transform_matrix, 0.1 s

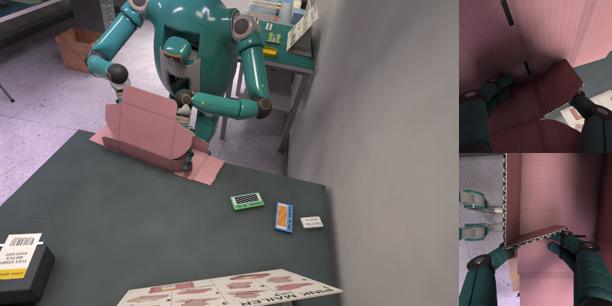R 409 -49 830, 7 26 -96, 99 10 9, 42, tips 0 -32 146, 12 28 147, -12 27 147. L 510 187 837, 54 12 -83, 19 95 26, 85, tips 0 53 145, 12 -46 147, -12 -51 146. Base. Camera 1112 539 1558, -71 -18 -68, -35 93 12
right matrix: -0.121 0.990 0.066 0.409 0.960 0.100 0.261 -0.049 0.252 0.095 -0.963 0.830; gripper: 0.042; thumb: 0.000 -0.032 0.146; index: 0.012 0.028 0.147; middle: -0.012 0.027 0.147
left matrix: -0.819 0.190 0.542 0.510 0.301 0.946 0.123 0.187 -0.489 0.263 -0.832 0.837; gripper: 0.085; thumb: 0.000 0.053 0.145; index: 0.012 -0.046 0.147; middle: -0.012 -0.051 0.146
base: 0.000 0.000 0.000

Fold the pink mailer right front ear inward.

right matrix: -0.115 0.991 0.066 0.395 0.962 0.095 0.257 -0.031 0.249 0.093 -0.964 0.832; gripper: 0.046; index: 0.012 0.033 0.148; middle: -0.012 0.029 0.147
left matrix: -0.821 0.186 0.540 0.510 0.308 0.941 0.143 0.189 -0.481 0.284 -0.829 0.829; gripper: 0.086; thumb: 0.000 0.052 0.146; index: 0.012 -0.051 0.148; middle: -0.012 -0.052 0.146
